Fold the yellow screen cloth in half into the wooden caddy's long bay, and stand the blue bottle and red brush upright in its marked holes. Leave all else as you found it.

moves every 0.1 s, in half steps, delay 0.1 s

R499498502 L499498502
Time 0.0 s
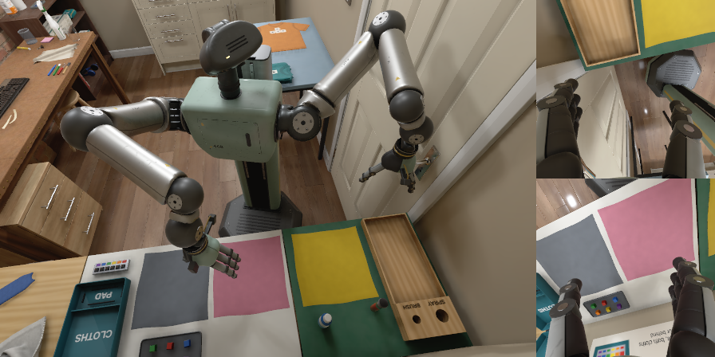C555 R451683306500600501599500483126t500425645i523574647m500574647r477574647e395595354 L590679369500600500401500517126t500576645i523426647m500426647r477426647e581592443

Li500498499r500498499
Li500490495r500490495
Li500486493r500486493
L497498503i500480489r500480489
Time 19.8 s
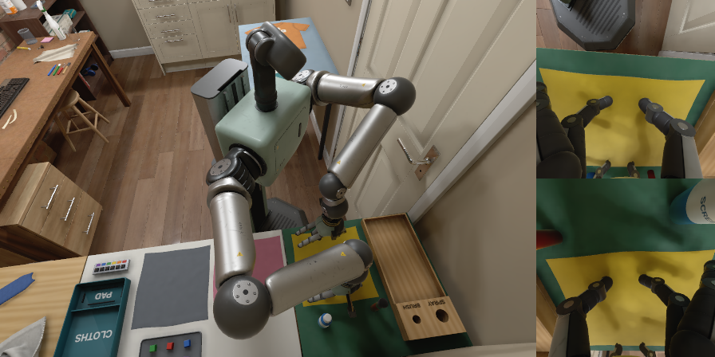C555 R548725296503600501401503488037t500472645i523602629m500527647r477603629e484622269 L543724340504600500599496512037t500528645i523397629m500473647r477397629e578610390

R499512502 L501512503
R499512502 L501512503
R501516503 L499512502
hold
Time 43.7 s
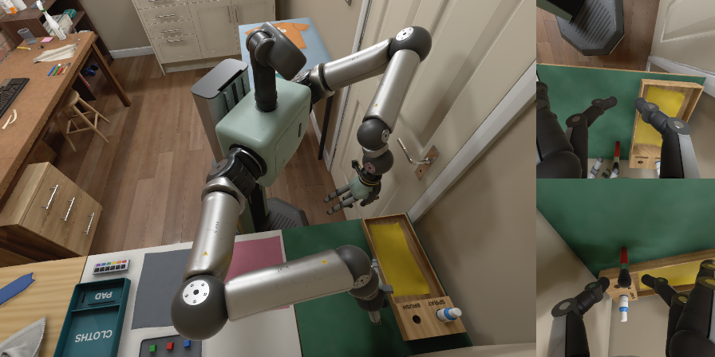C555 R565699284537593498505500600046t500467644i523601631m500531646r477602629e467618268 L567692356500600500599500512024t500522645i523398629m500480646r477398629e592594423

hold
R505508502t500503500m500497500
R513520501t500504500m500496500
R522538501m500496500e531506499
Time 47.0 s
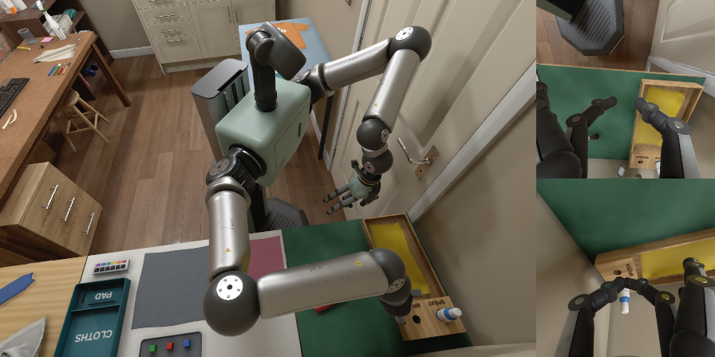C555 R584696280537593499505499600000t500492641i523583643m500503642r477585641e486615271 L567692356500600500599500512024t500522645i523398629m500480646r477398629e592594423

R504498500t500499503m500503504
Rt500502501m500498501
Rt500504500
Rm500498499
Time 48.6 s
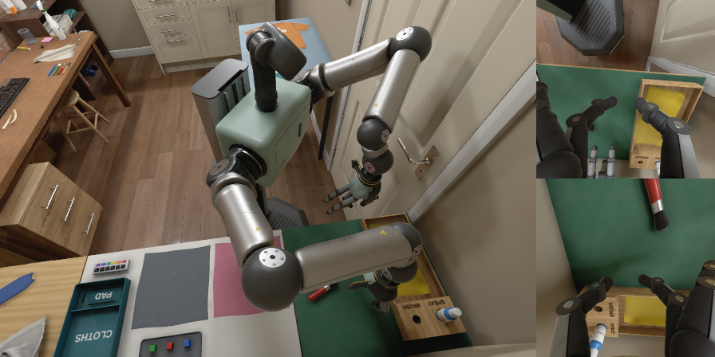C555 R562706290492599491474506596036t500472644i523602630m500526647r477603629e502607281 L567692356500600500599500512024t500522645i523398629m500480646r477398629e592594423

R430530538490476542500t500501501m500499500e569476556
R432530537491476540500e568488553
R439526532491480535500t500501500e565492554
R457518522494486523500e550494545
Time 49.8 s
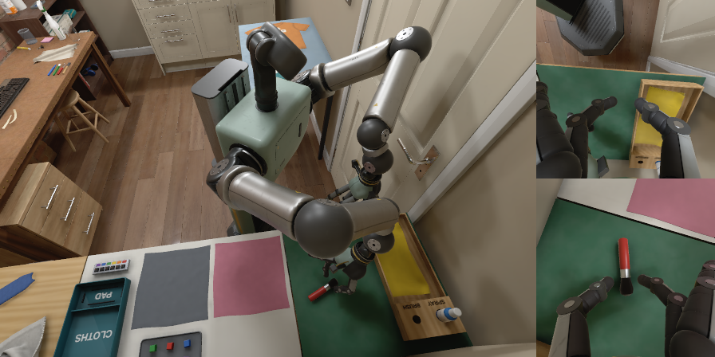C555 R540716300458587476450500587034t500474645i523602630m500525647r477603629e520603295 L567692356500600500599500512024t500522645i523398629m500480646r477398629e592594423

R480536491
R478536490
R482532492
R486524496
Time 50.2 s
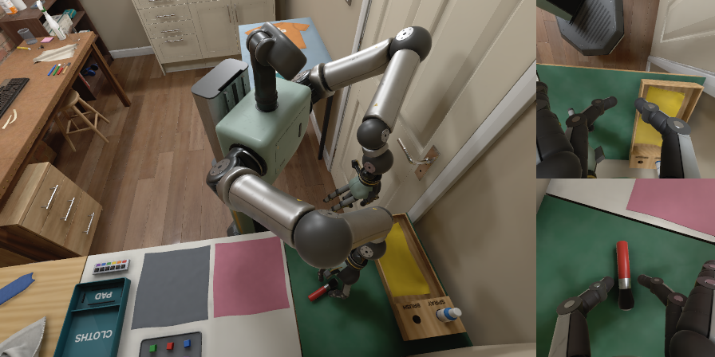C555 R536723298458587476451500587034t500474645i523602630m500525647r477603629e519608292 L567692356500600500599500512024t500522645i523398629m500480646r477398629e592594423

R490514498
R494506499
hold
hold
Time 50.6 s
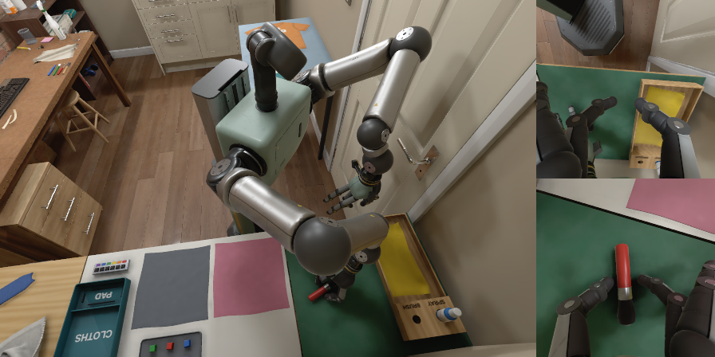C555 R535726297458587476450500587034t500473645i523602630m500525647r477603629e519609291 L567692356500600500599500512024t500522645i523398629m500480646r477398629e592594423

R500500500t500503500m500497500
R501500498t500504500m500495500
Rt500504500
Rt500504500m500494500
R500500500t500504500m500494500
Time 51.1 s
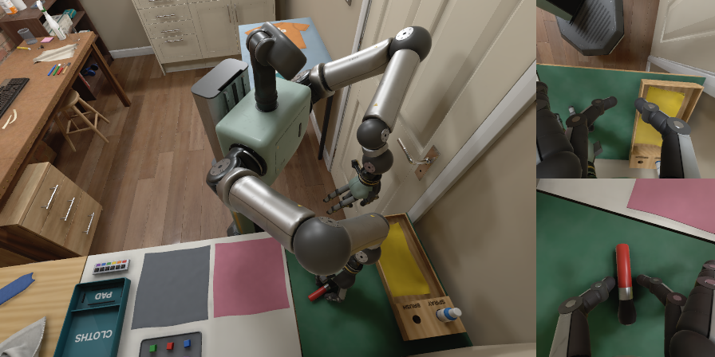C555 R535726297458587476450500587029t500476645i523602630m500523647r477603629e519610291 L567692356500600500599500512024t500522645i523398629m500480646r477398629e592594423

Rt500505500
Rt500504500m500493499
Rt500504500m500493499
Rt500504500m500493499
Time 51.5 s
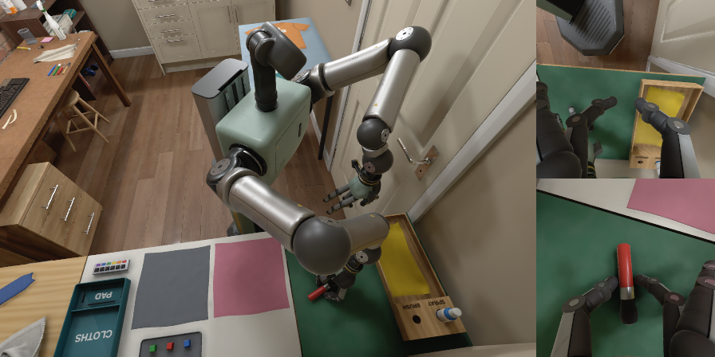C555 R535726297458587476450500587021t500481645i523602630m500520647r477603629e519610291 L567692356500600500599500512024t500522645i523398629m500480646r477398629e592594423

R500498500t500504500m500494499
R497488501t500503499m500494498
R499474502501500498500t500510496i500498502m500483493r500497503
R507456499502502492500t500511495i500494505m500482492r500493506
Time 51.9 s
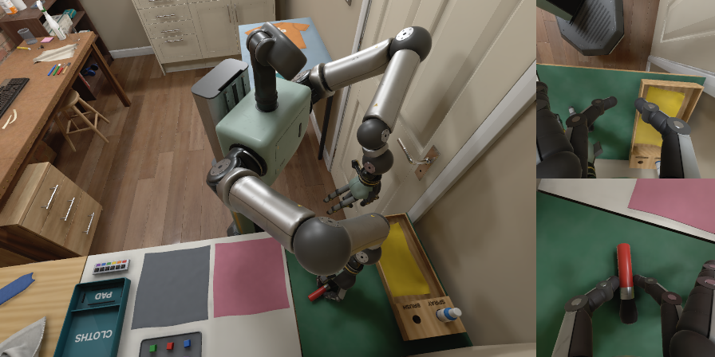C555 R535725296458587476450500587016t500483645i523602630m500517647r477603629e518608290 L567692356500600500599500512024t500522645i523398629m500480646r477398629e592594423

R516446494502506481500t500508496i500492506m500486494r500493506e452458489
R526444490505512469500t500508497i500493506r500493505
R537446486507514461500i500494505r500494505
R540450485507516457500i500493504r500493505
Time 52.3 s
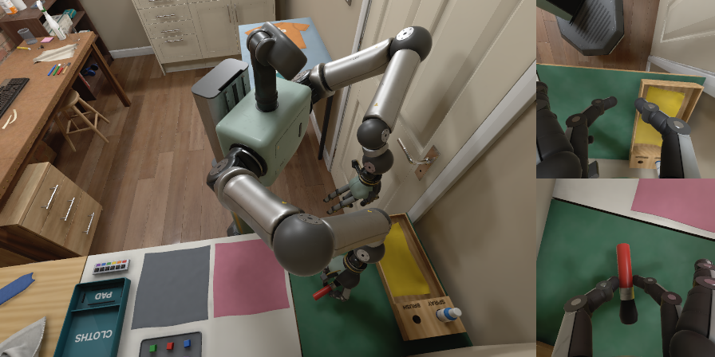C555 R540714295472594481457506590015t500483644i523595636m500516646r477594636e503600285 L567692356500600500599500512024t500522645i523398629m500480646r477398629e592594423

R542452484507516455500m500487495r500493504e404514450
R542456484507516455500e410528452
R542464484507516457500t500509496i500502499m500485494r500496503e420536459
R547468484507516457500t500508497m500487495r500494503e427546462
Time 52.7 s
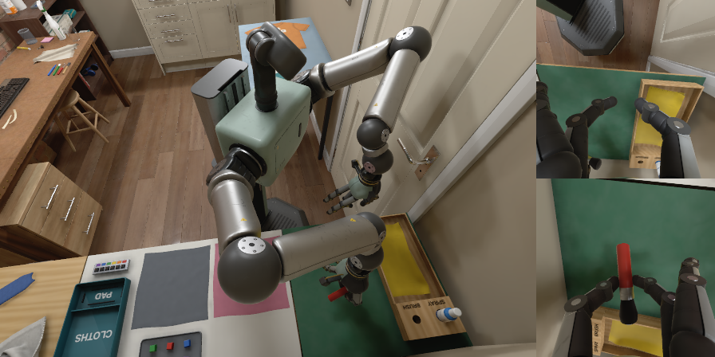C555 R551705291503599488471513595015t500483644i523584643m500516646r477587641e482604275 L567692356500600500599500512024t500522645i523398629m500480646r477398629e592594423

R551472484507516455500r500495503e433558463
R552478482507516455500r500499500e442560469
R552484482507514457500t500509497m500485494r500499500e449554477
R555488481507516457500
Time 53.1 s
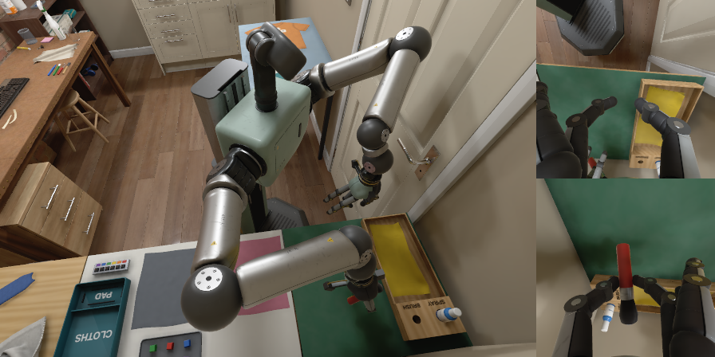C555 R563699286534593491488514598015t500483644i523588640m500516646r477583643e469616269 L567692356500600500599500512024t500522645i523398629m500480646r477398629e592594423

R557490482507516455500t500511496m500482493r500497501
R557492482506514454500t500514495m500479491r500496501
R559496481506516454500t500515494m500476489r500497501
R566498480507516455500t500517492m500474487
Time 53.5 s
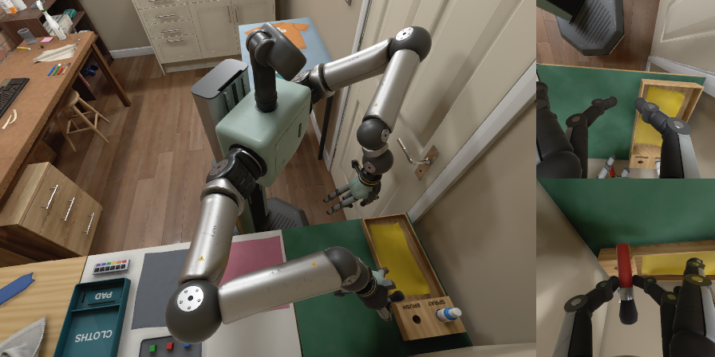C555 R576697281562578489504511599014t500484644i523589640m500515646r477578644e461626266 L567692356500600500599500512024t500522645i523398629m500480646r477398629e592594423

R571502480507514457500t500519491m500471485e503536493
R569508479505512460500e520530494
R564512481503510469500
R549512485504508477500
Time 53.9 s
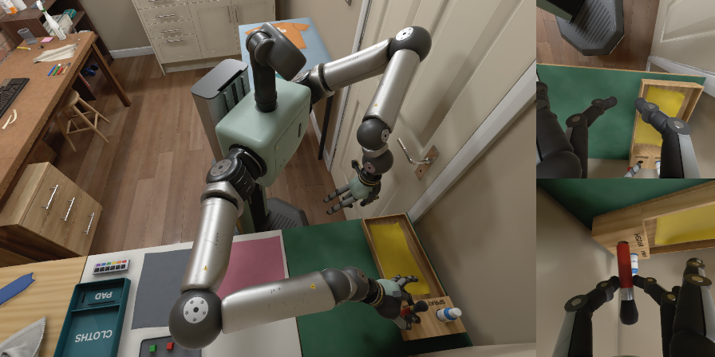C555 R591698276581557484518503598013t500484644i523589640m500515646r477578645e465633265 L567692356500600500599500512024t500522645i523398629m500480646r477398629e592594423

R531506494502504486500
R513502500
R503500503499500497500t500513494m500478490r500499501
Rt500507497i500499500m500487495
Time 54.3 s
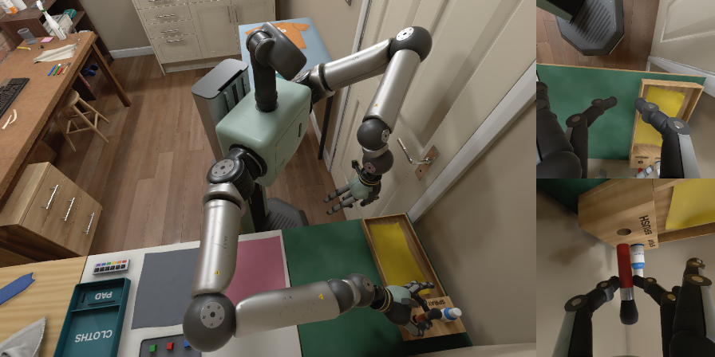C555 R597700273585550482521499598014t500484644i523589640m500515646r477578645e467635264 L567692356500600500599500512024t500522645i523398629m500480646r477398629e592594423

hold
hold
Ri500503498
R501502503
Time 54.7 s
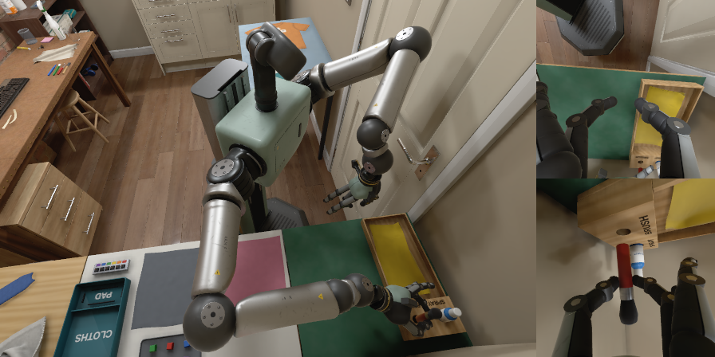C555 R597700274585550482521500598015t500483644i523583644m500515646r477577646e467635264 L567692356500600500599500512024t500522645i523398629m500480646r477398629e592594423

R502512505499500497500
R502520505500500496500
R500522504
R501520503e507516499
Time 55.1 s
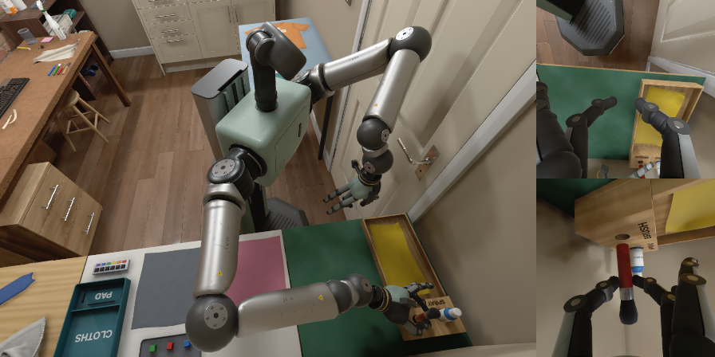C555 R598703274586548482521499598015t500483644i523585643m500515646r477577646e468638264 L567692356500600500599500512024t500522645i523398629m500480646r477398629e592594423

R501520503e507522499
R499522502e507522499
R498528504
R498528504
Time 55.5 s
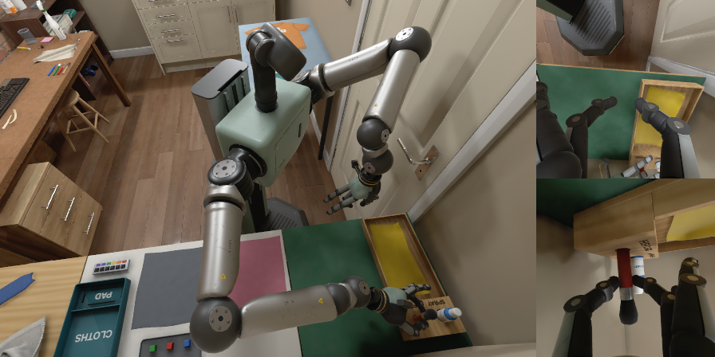C555 R598709274586548482521499598015t500483644i523585643m500515646r477577646e469642264 L567692356500600500599500512024t500522645i523398629m500480646r477398629e592594423

R498526504
R499516502
R499506502
hold
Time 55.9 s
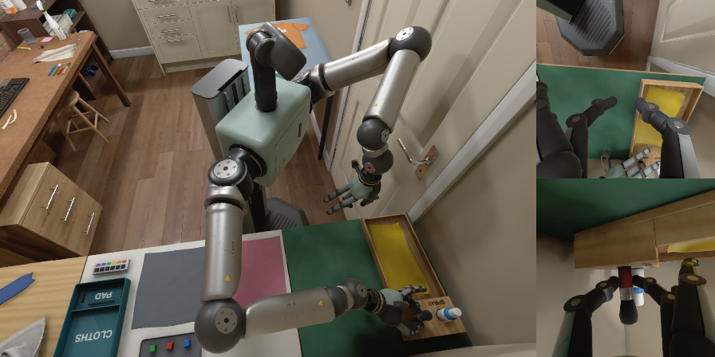C555 R598714274586548482521499598015t500483644i523585643m500515646r477577646e470644264 L567692356500600500599500512024t500522645i523398629m500480646r477398629e592594423

hold
Rt500506498i500503498m500490497
R499500502t500502499i500501499m500497499
Rt500499500i500501500m500501500
hold
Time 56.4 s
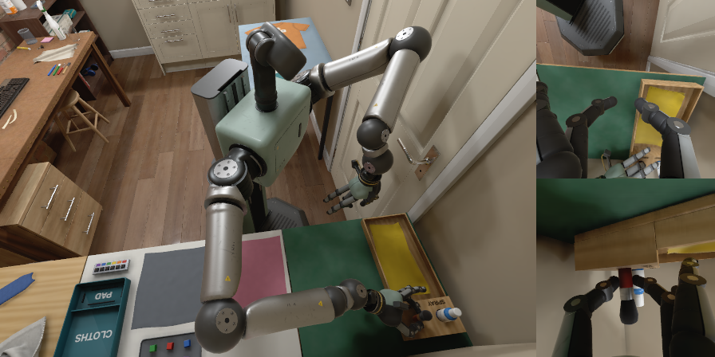C555 R598714274586548482521499598016t500483644i523584643m500516647r477577646e470644264 L567692356500600500599500512024t500522645i523398629m500480646r477398629e592594423

R498498504t500499500i500502499
R498494504t500499500m500500499
R491490505t500496500i500502499m500503500r500503499
R481484507t500492500i500507496m500508500r500511495
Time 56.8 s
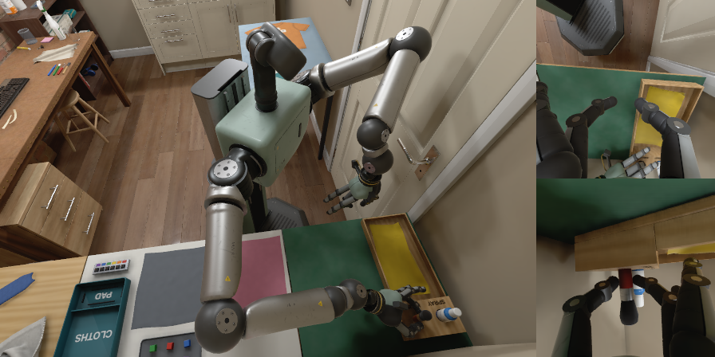C555 R598714274586548482521499598019t500481644i523586642m500518646r477577646e469644264 L567692356500600500599500512024t500522645i523398629m500480646r477398629e592594423

R465474508t500489500i500507495m500511500r500514492
R453464512i500511492r500516489
R446452513i500507494r500513490
R446444513r500511492
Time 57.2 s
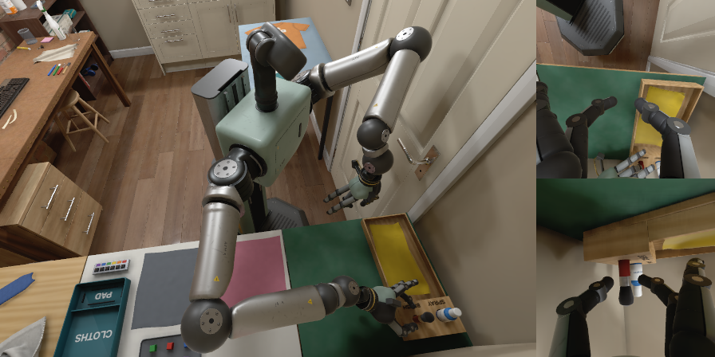C555 R589708276586548482521499598039t500471644i523593637m500528646r477593637e458643265 L567692356500600500599500512024t500522645i523398629m500480646r477398629e592594423

R450442512i500506495r500507495
R457444513i500508494
R469460510r500501499
R482474505
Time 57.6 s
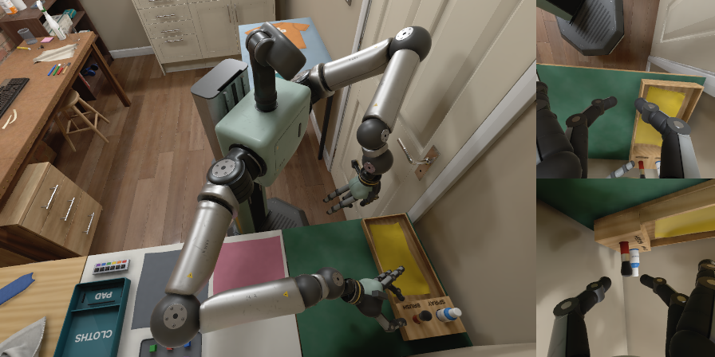C555 R579696278586548482521499598042t500470644i523602630m500529646r477602630e445642267 L567692356500600500599500512024t500522645i523398629m500480646r477398629e592594423

R492488503
Rr500502498
hold
hold
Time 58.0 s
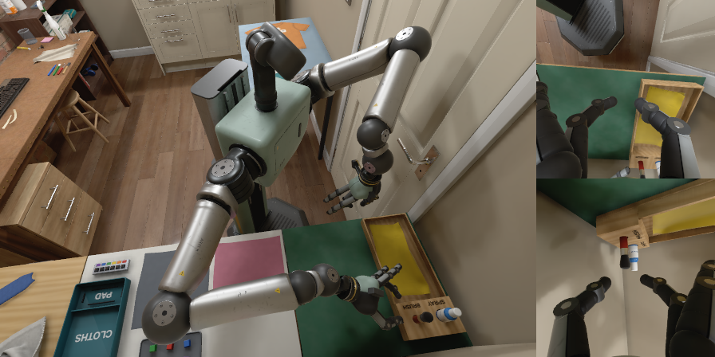C555 R578694278586548482521499598042t500470644i523602630m500529646r477601631e444642267 L567692356500600500599500512024t500522645i523398629m500480646r477398629e592594423

hold
hold
hold
hold
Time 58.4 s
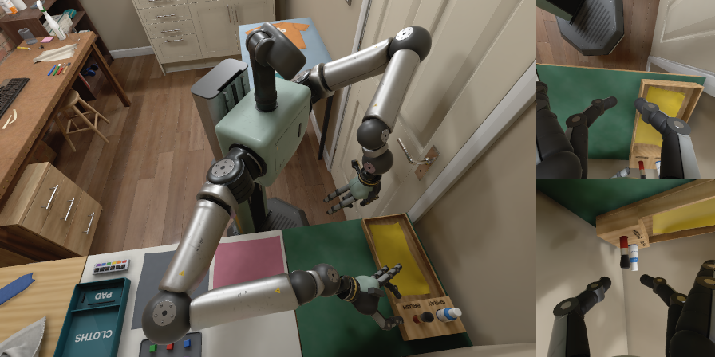C555 R578694278586548482521499598042t500470644i523602630m500529646r477601631e444642267 L567692356500600500599500512024t500522645i523398629m500480646r477398629e592594423

hold
hold
hold
hold
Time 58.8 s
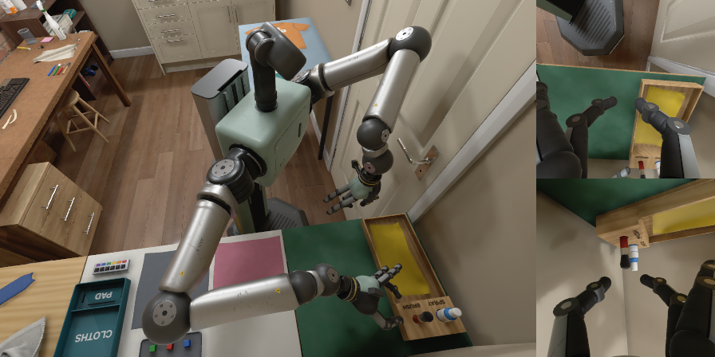C555 R578694278586548482521499598042t500470644i523602630m500529646r477601631e444642267 L567692356500600500599500512024t500522645i523398629m500480646r477398629e592594423

hold
hold
hold
hold
